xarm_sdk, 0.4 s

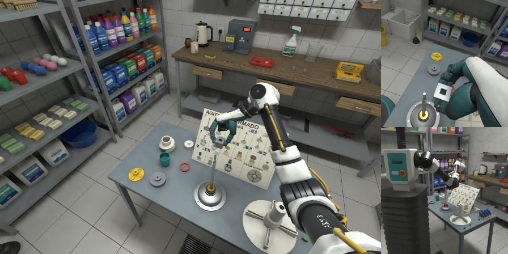R 485 -279 348, -30 30 -91, 72 69 -1, 25, tips 14 26 124, 24 65 126, 6 66 125, -10 42 56, -22 42 51. Base. Head -18 42. Camera 72 -32 844, 71 -23 -67, -31 -95 0
arm.set_servo_cartesian([485.1, -279.3, 347.7, -179.6, -24.9, 133.7])
arm.set_gripper_position(219)
arm.move_thumb(14.2, 26.0, 124.2)
arm.move_index(23.7, 65.5, 125.6)
arm.move_middle(6.3, 66.1, 125.3)
arm.move_ring(-10.4, 42.2, 56.2)
arm.move_little(-21.9, 41.5, 50.7)
base.move(0.0, 0.0, 0.0)
head.move(-17.9, 42.1)

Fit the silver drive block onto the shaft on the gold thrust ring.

arm.set_servo_cartesian([459.4, -253.1, 335.0, -180.1, -24.1, 133.4])
arm.set_gripper_position(92)
arm.move_thumb(17.2, 44.0, 119.2)
arm.move_index(22.2, 54.8, 122.6)
arm.move_middle(5.6, 57.3, 122.3)
arm.move_ring(-10.6, 42.4, 56.0)
arm.move_little(-21.5, 41.5, 50.7)
base.move(-0.1, 0.0, 0.0)
